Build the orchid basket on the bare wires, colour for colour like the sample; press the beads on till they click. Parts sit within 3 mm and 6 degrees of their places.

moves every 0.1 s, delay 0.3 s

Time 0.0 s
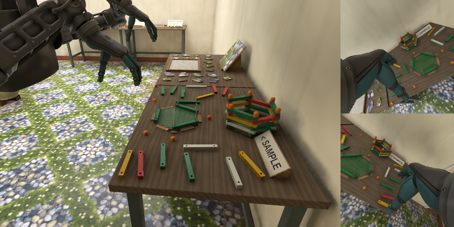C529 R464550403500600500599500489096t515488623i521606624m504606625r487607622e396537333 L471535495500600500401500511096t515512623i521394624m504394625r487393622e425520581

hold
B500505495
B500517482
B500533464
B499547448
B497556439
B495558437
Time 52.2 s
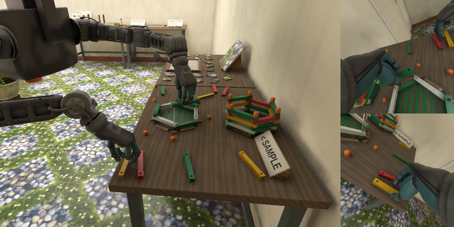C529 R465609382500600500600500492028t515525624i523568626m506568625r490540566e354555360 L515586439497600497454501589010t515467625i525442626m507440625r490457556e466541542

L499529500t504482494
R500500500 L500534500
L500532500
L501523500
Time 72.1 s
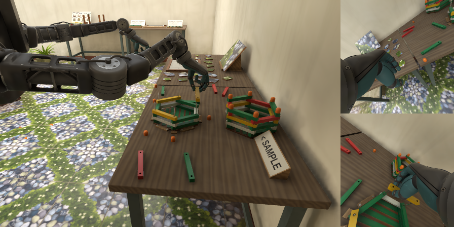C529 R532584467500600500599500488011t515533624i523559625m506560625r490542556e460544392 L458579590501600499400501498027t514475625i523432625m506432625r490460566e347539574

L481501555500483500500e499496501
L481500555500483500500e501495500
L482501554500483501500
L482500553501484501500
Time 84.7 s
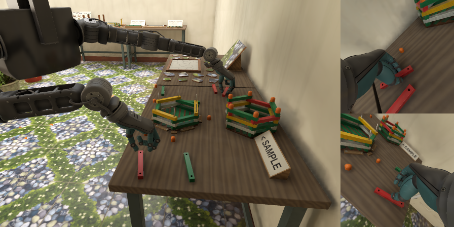C529 R480600387500600500599500512027t515526624i524567625m506568625r490540566e367556376 L581613529500600500408500540013t515468625i524439626m506439626r490460566e474550566

Lt502482494i498509497m499508497
L499492499i498510497m499509496r500500497
L498478497500501500500t502483494r500500497e499487509
L492469489500503500500
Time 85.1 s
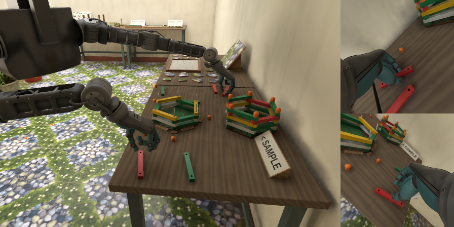C529 R480600387500600500599500512027t515526624i524567625m506568625r490540566e367556376 L581613530500600500408500540011t515466624i524440626m507439625r490460564e474550566

L483468477500506500500r500500497
L474474465500508500500
L470479459500509500500r500499497
L469481457500510500500
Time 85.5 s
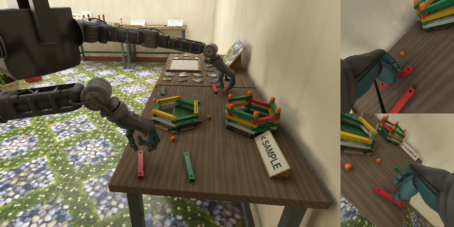C529 R480600387500600500599500512027t515526624i524567625m506568625r490540566e367556376 L580608528500600500409500541011t515466624i523440626m506440625r490460561e474546569

L470481457500510501500
L470481457500510501500r500499499
L469482457500510501500
L469482457500510500500e503494495
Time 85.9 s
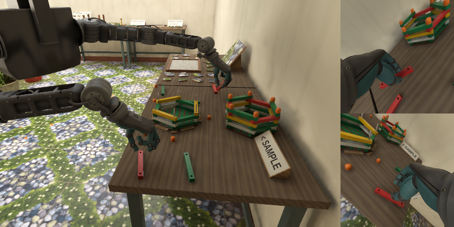C529 R480600387500600500599500512027t515526624i524567625m506568625r490540566e367556376 L569597512501600500415501552010t515466624i523440626m506440625r490459558e473543575

L469482457500510500500r500499499e504492493
L469482457500510500500
L469483457500510501500
L469486456499511501500
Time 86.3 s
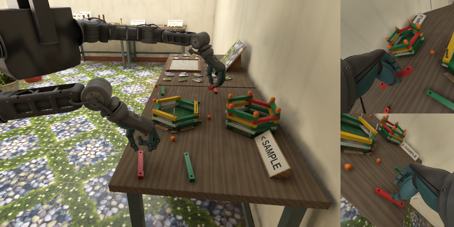C529 R480600387500600500599500512027t515526624i524567625m506568625r490540566e367556376 L556590495500600500423500564010t515466624i523440626m506440625r490458557e473542574

L468492455499511500500
L468497455500511500500
L467499455500510500500
L468499455500510500500e506501475
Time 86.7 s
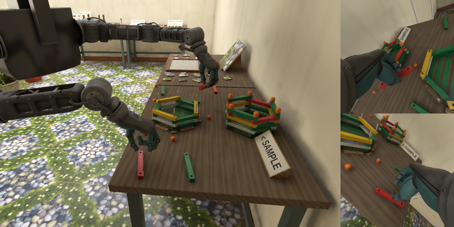C529 R480600387500600500599500512027t515526624i524567625m506568625r490540566e367556376 L544583477500600500433500574010t515466624i523440626m506440625r490457556e475540569

L468500455500511500500e505499475
L469500456500511500500
L470501457500510500500
L474503463500508500500
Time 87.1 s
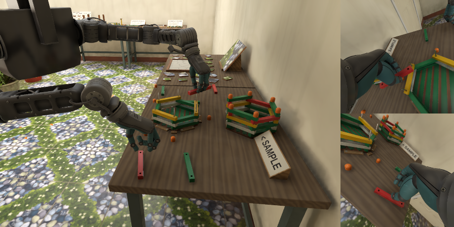C529 R480600387500600500599500512027t515526624i524567625m506568625r490540566e367556376 L531582459500600500444500583010t515466624i523440626m506440625r490457556e477541560

L481505473500506500500
L489506485500504501500
hold
L499501499499500500500
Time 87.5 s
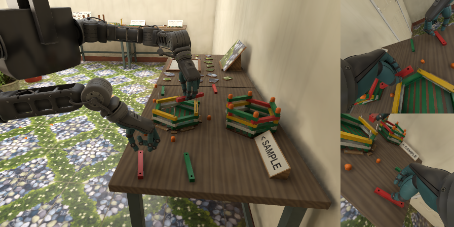C529 R480600387500600500599500512027t515526624i524567625m506568625r490540566e367556376 L519582442500600500456500590010t515466624i523440626m506440625r490457556e479542549

hold
hold
R495512500 L499503501499500501500
R491524500500501500500 L498506502497500501500
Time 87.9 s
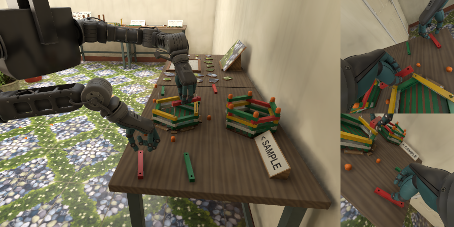C529 R480600387500600500599500512027t515526624i524567625m506568625r490540566e367556376 L516584438500600500459500591010t515466624i523440626m506440625r490457556e479543546

R490530501e491510498 L498508503
R494525501 L499507502
R498517500 L500506500
R500511499 L501509499
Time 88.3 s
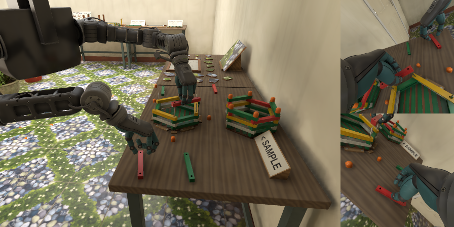C529 R479605387500600500599500511027t515526624i524567625m506568625r490540566e365558376 L515585438499600498459502591010t515466624i523440626m506440625r490457556e479544547

L500519500
L500526500e499506499
R500500500 L500522500
L500512500
